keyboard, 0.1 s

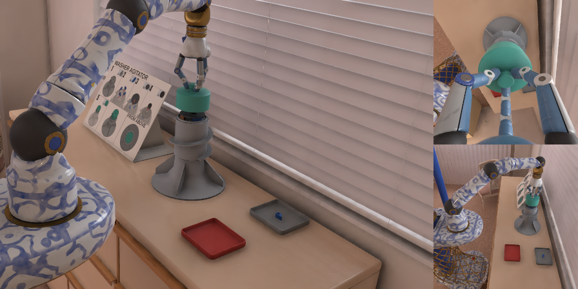R -40 411 1418, 1 100 1, 99 -1 -12, 23, tips 0 -19 146, 16 9 146, -18 10 146. Base. Camera 741, 3 39 92, 100 -7 0

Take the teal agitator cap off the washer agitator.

> a14 r8 s1 x15
